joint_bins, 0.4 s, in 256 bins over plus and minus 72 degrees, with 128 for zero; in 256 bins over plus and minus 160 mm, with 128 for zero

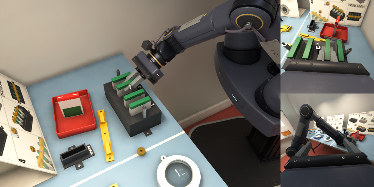R joints 18 -50 -10 139 57 79 91, 221 -141 1185, 55 82 -15, 81 -57 -13, 110. L joints -28 50 9 102 -107 60 -54, 576 15 943, 82 22 -53, 27 -96 0, 15. Torso joints 479. Camera 653 658 1603, -13 -67 -73, -97 22 -3

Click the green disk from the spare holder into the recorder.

128 128 128 128 128 128 128 255 128 126 128 128 130 128 126 1 129
